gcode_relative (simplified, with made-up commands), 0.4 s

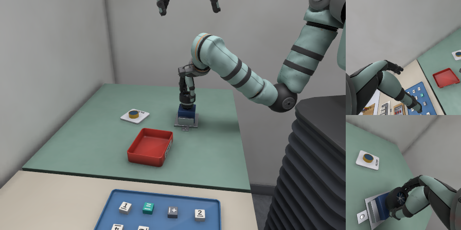R 412 -326 99, -1 0 -100, 23 -97 0, 54, tips 13 5 105, 18 72 105, 3 72 105. L 463 -70 397, 0 0 -100, -100 0 0, 81, tips 13 10 103, 18 -89 104, 3 -90 105. Base. Camera 558 409 448, -11 -86 -49, -99 13 0

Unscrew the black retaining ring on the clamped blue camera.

T1 G91 G1 X1.7 Y1.0 Z0.5 A-0.1 B0.1 C27.8 S32.5
T1 M100 (thumb) 1.2 17.8 -2.9
T1 M100 (index) -0.4 -9.7 -0.8
T1 M100 (middle) 0.9 -1.2 -0.7
T2 G91 G1 X0.0 Y0.4 Z0.0
